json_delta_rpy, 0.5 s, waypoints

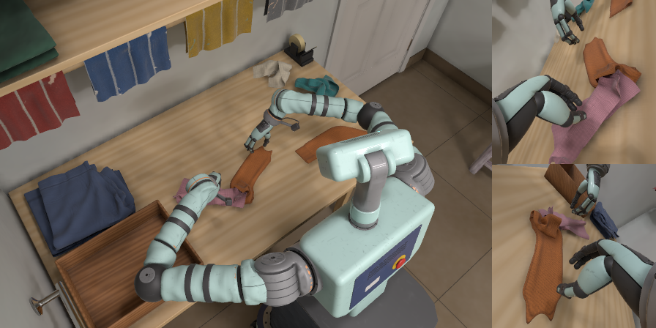R 544 -73 878, 0 3 -100, 14 99 3, 40, tips 13 13 104, 18 66 106, 4 66 106. L 488 148 871, 1 -2 -100, -71 71 -2, 10, tips 13 -28 104, 18 -50 105, 3 -50 105. Base. Camera -114 496 2052, 44 -35 -83, -60 -80 2

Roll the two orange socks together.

{"right": {"position": {"x": 11.9, "y": -23.7, "z": -42.0}, "rotation": {"roll": -1.8, "pitch": 0.1, "yaw": 13.2}, "thumb": {"thumb_x": 0.2, "thumb_y": -0.6, "thumb_z": -0.2}, "middle": {"middle_x": 0.0, "middle_y": -0.1, "middle_z": 0.0}}, "left": {"position": {"x": -15.8, "y": -13.4, "z": -35.0}, "rotation": {"roll": 0.0, "pitch": 0.0, "yaw": 0.1}, "thumb": {"thumb_x": 0.1, "thumb_y": 0.3, "thumb_z": 0.1}, "index": {"index_x": 0.0, "index_y": -0.2, "index_z": 0.1}, "middle": {"middle_x": 0.0, "middle_y": -0.1, "middle_z": 0.0}}}
